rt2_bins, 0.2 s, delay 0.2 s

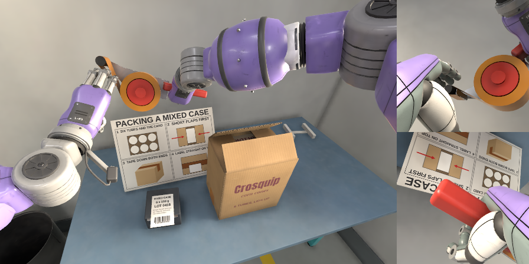R 707 -123 435, 99 -13 -3, 1 34 -94, 0, tips 23 31 123, 20 32 97, 5 34 70, -10 34 70. L 581 91 458, 91 0 -40, -37 41 -84, 96, tips 15 20 119, 21 -111 121, 4 -112 122, -12 -114 118. Base. Head -15 38. Camera 137 -22 680, 76 -20 -62, -26 -97 0

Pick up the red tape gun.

0 129 137 137 156 128 123 255 128 129 127 128 128 128 128 128 128 128 128 128 128 128 128 128 128 128 17 128 122 130 128 133 128 128 133 128 128 133 128 128 128 128 128 128
